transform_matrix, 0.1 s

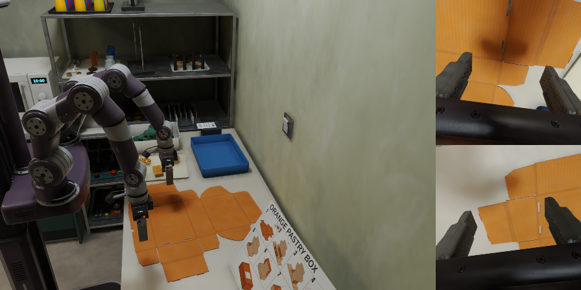R 305 -282 981, 0 0 -100, 0 100 0, 94. L 460 46 954, 0 0 -100, 0 100 0, 94. Base. Camera 254 -1219 1803, 29 83 -48, 95 -32 2
right matrix: -1.000 0.000 -0.002 0.305 0.000 1.000 0.004 -0.282 0.002 0.004 -1.000 0.981; gripper: 0.094
left matrix: -1.000 0.000 -0.002 0.460 0.000 1.000 0.004 0.046 0.002 0.004 -1.000 0.954; gripper: 0.094
base: 0.000 0.000 0.000

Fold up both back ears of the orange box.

right matrix: -1.000 0.000 -0.001 0.304 0.000 1.000 0.001 -0.281 0.001 0.001 -1.000 0.982
left matrix: -1.000 0.000 -0.001 0.459 0.000 1.000 0.001 0.048 0.001 0.001 -1.000 0.954
base: 0.004 -0.040 0.000
